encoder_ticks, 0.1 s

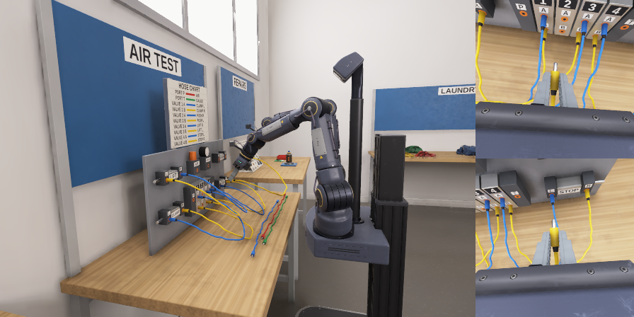R joints -67 13 -65 97 -14 44 9, 523 -232 308, 57 -2 -82, -4 -100 0, 12. L joints -67 34 -47 97 -16 37 38, 527 36 234, 56 3 -83, 5 -100 -1, 12. Torso joints 469. Base. Camera 98 1299 511, 30 -95 -14, -96 -29 -3
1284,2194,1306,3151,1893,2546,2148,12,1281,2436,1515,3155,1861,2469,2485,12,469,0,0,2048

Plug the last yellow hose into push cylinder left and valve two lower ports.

1411,2251,1382,3088,1997,2544,2043,0,1361,2503,1564,3138,1885,2389,2457,0,469,0,0,2048
